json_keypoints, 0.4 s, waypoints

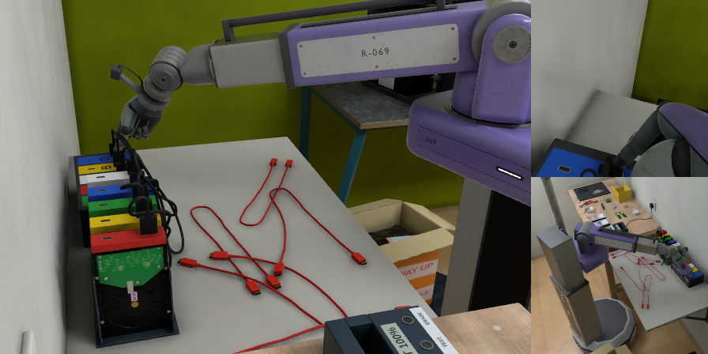R 483 -577 106, 51 -5 -86, -36 -92 -16, 0, tips 14 39 122, 17 56 121, 7 32 70, -8 28 65, -17 31 56. Base. Camera 912 567 604, -52 -74 -43, -82 57 2
{"arm": {"points": [421.8, -571.1, 208.7, 486.5, -568.1, 107.2, 479.2, -586.4, 104.0], "thumb": [14.1, 38.9, 122.2], "index": [16.7, 55.9, 121.0], "middle": [6.7, 32.4, 70.3], "ring": [-7.8, 28.5, 64.6], "little": [-16.7, 30.6, 56.3]}, "base": [0.0, 0.0, 0.000]}

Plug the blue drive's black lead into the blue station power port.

{"arm": {"points": [414.8, -568.4, 201.2, 484.8, -566.9, 103.2, 477.7, -585.3, 99.9], "thumb": [22.1, 76.0, 100.2], "index": [23.2, 24.6, 105.0], "middle": [6.6, 32.9, 71.0], "ring": [-7.9, 28.6, 63.0], "little": [-16.2, 30.6, 57.1]}, "base": [0.6, -0.5, 0.000]}
